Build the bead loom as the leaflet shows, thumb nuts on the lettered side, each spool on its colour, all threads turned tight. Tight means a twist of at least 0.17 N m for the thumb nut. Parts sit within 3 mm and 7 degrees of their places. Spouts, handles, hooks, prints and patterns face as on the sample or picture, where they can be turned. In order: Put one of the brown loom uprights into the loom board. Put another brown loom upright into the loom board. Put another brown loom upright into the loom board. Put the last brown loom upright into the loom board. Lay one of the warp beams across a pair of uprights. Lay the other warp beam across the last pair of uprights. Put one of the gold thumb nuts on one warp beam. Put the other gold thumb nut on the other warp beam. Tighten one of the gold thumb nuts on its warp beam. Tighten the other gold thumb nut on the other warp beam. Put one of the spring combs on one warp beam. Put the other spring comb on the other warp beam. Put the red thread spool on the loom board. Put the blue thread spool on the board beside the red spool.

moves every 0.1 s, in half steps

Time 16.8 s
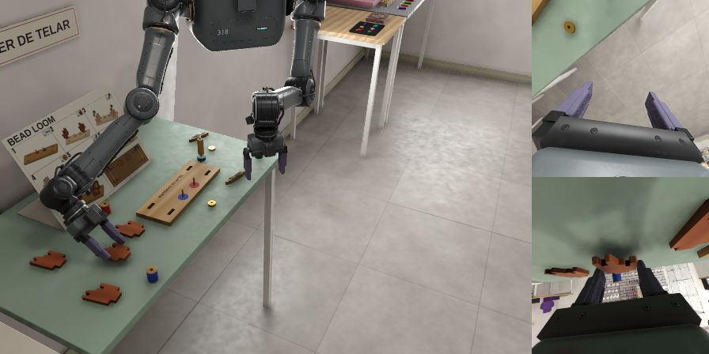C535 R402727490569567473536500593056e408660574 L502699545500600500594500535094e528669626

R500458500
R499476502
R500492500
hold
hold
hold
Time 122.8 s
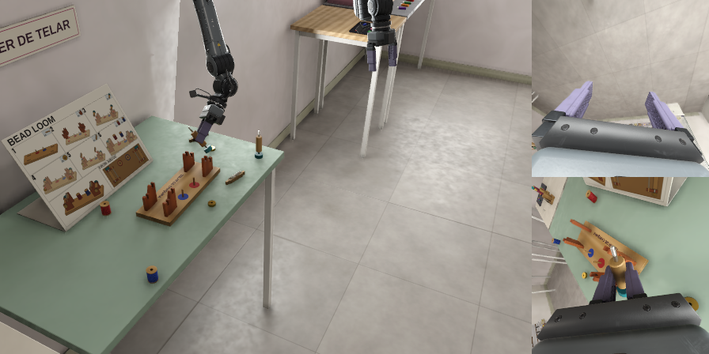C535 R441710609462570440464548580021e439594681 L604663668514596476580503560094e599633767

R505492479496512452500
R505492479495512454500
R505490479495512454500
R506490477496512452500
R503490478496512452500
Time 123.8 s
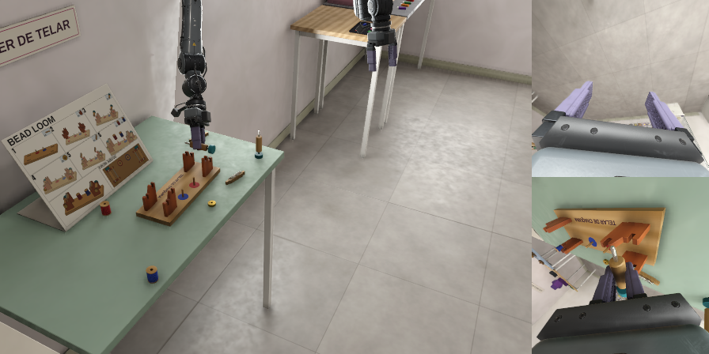C535 R445712597513577437530557576021e435597685 L604663668514596476580503560094e599633767

R500526500
hold
R498500499
hold
hold
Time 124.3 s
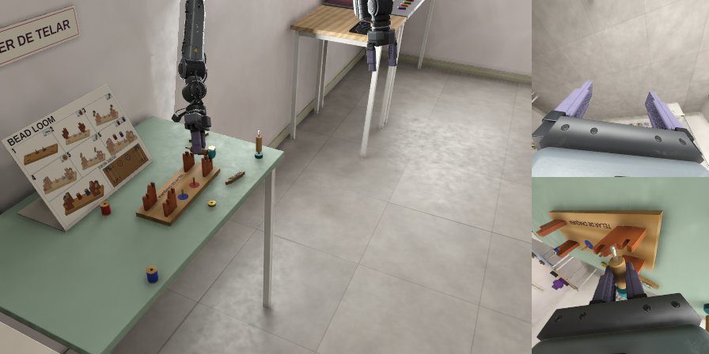C535 R445716597513577437530558576021e438600684 L604663668514596476580503560094e599633767

hold
hold
R499502502501504503500
R501504503504506506500
R502504501504506508500
R502504501504506508500
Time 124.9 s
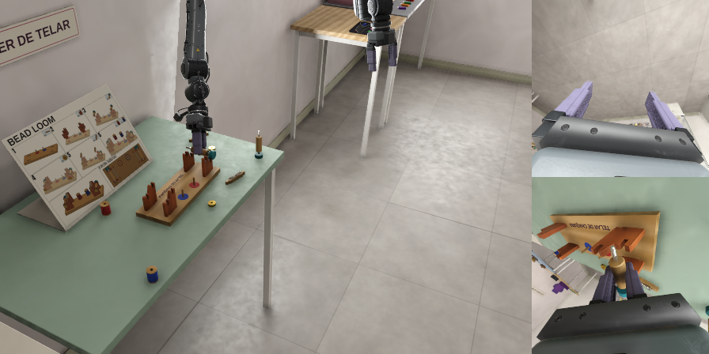C535 R445716598509578438530557576021e438599684 L604663668514596476580503560094e599633767

R501506503502504505500
R500508500
R498506499
R496502501
R496504501
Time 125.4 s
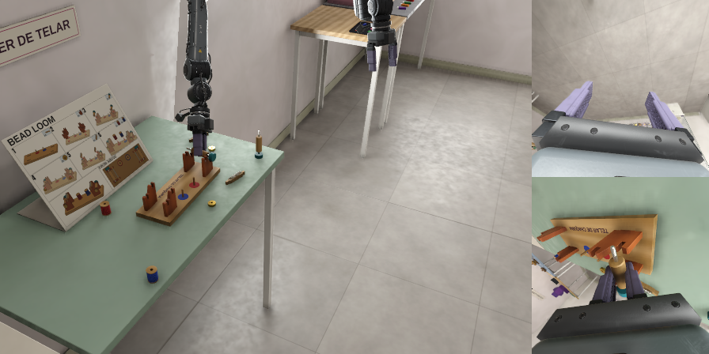C535 R445718598505579439530557576021e439600684 L604663668514596476580503560094e599633767

R497508501
R502506501
R504504499
R503506497498498495500
R503508497496494492500
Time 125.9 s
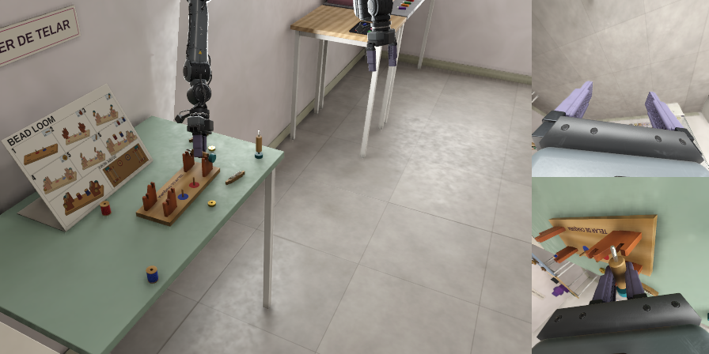C535 R445719598506578438531557576021e440602684 L604663668514596476580503560094e599633767

R500508500496494492500
R500506500498496495500
R500506500499498497500
R499506497
R498506499
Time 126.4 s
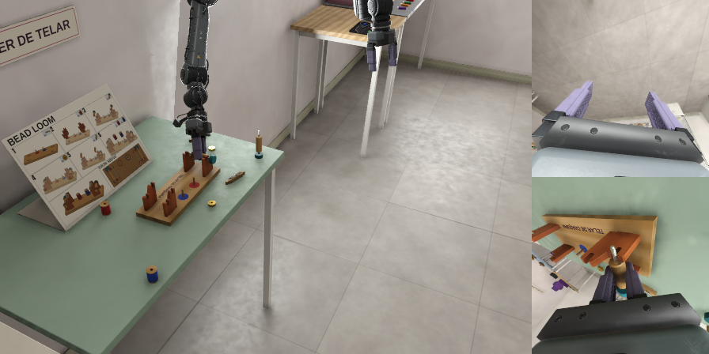C535 R445721597512577437531558576021e442606685 L604663668514596476580503560094e599633767

R499506502
hold
hold
hold
R500508500
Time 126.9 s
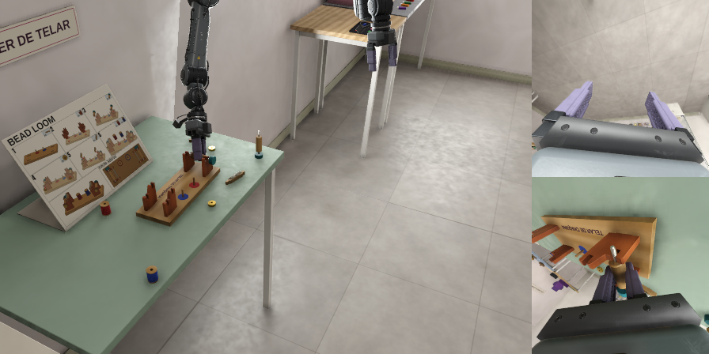C535 R445722597512577437530558576021e443607685 L604663668514596476580503560094e599633767

R500514500500500500512
R502510501
R500504500500500500500
hold
hold
hold
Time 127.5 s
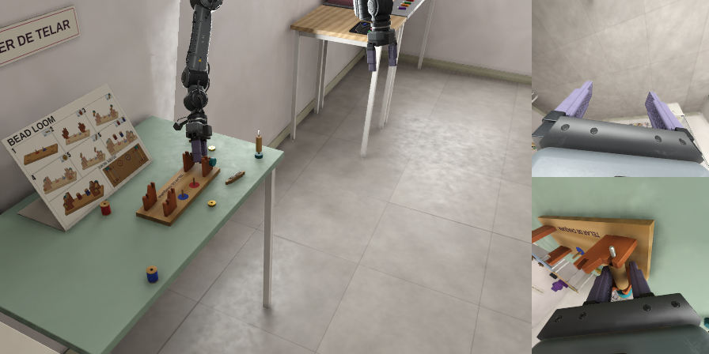C535 R445724598512577437530557576033e445610686 L604663668514596476580503560094e599633767

R502482511
R507464523500500500517
R500444532502500505500
R494436542504500512500
R469454559508500526500
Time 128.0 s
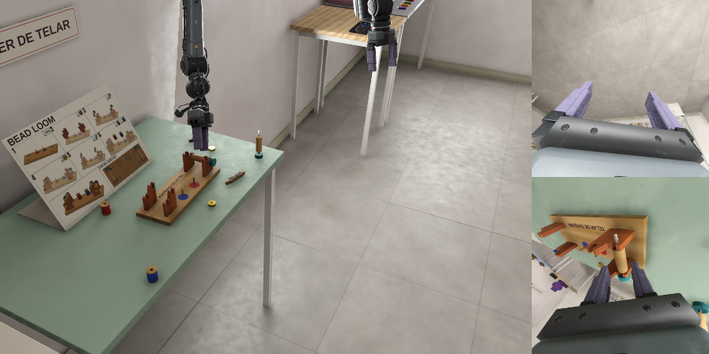C535 R445713605508578438528558577045e432593686 L604663668514596476580503560094e599633767

R447484581513500541500
R439498591518502546500
R437496590517502548500
R436494588516502550500
R434494592516502550500
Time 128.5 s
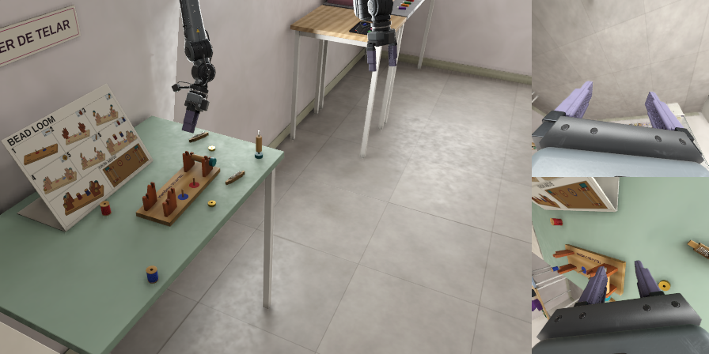C535 R428710628472582450505553584050e425583688 L604663668514596476580503560094e599633767

R435492590517502548500
R434492592516502550500
R435492590516502550500e513522494
R437492590517504548500e520534492
R438488588516504550500
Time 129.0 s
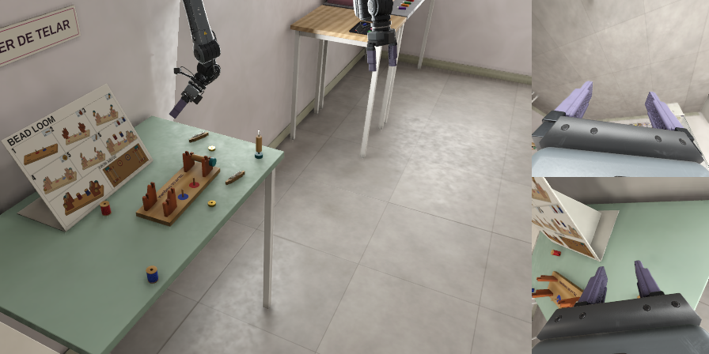C535 R410707653436567462485537592050e427586688 L604663668514596476580503560094e599633767

R437488590516502550500
R439488591516502550500
R443486584515504548500
R465492558510502533500
R481496529505502517500
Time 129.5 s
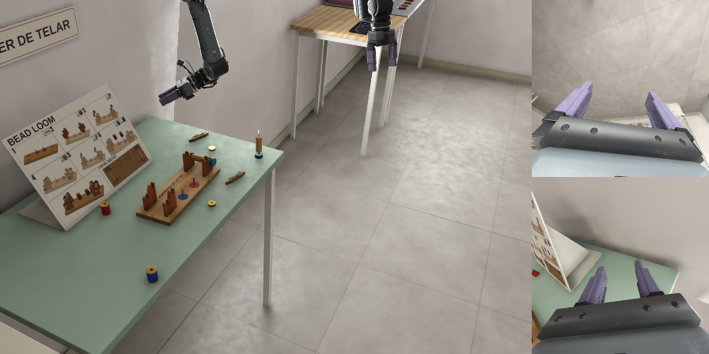C535 R396704675413540470474515595050e433603691 L605663668514596476580503560094e599633767

R488498515503502510500
R491498514503502510500
R490500516503502510500
R491498514502502507500
R491496514502500507500
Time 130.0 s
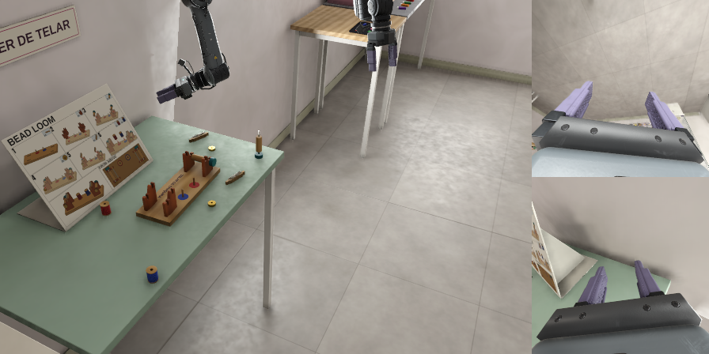C535 R393703679410534472474511596050e435608693 L604663668514596476580503560094e599633767

R491498514502500507500
R490500516504500508500
R495508526504502506500e526520492
R498512529505502504500e550522473
R494498513502500507500e564518461
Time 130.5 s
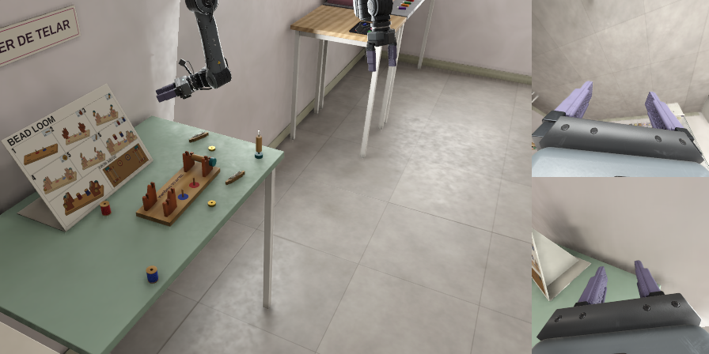C535 R391705685408530474474506596050e441613691 L604663668514596476580503560094e599633767

R480484510501500515500e576524465
R473484522505500521500e577540485
R481490523504500518500e555536500
Re525518502
hold
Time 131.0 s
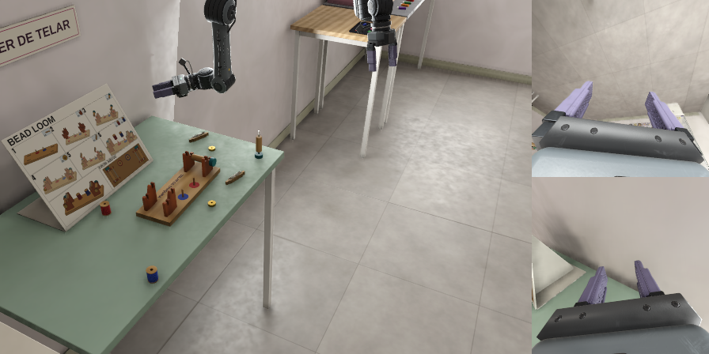C535 R387702689405518474473500596050e456620687 L604663668514596476580503560094e599633767

hold
hold
hold
hold
B504502500
